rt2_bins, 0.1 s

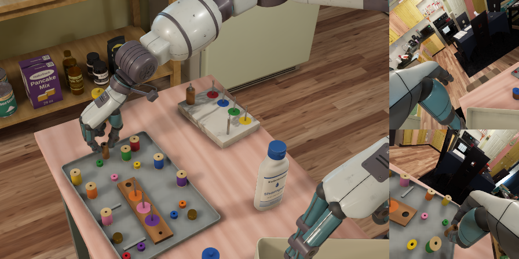R 801 -545 932, 1 0 -100, 100 -1 1, 4, tips 21 41 153, 24 75 155, 9 54 89. L 687 158 1330, 0 0 -100, -100 0 0, 119, tips 22 14 152, 30 -130 154, 6 -130 154. Base. Camera 1052 411 1886, -35 -64 -68, -88 47 2

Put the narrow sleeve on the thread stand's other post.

0 127 128 134 128 128 128 255 128 130 128 128 127 128 128 128 127 128 128 128 128 128 128 0 128 128 128 128 128 128 128 128 128 128 128 128
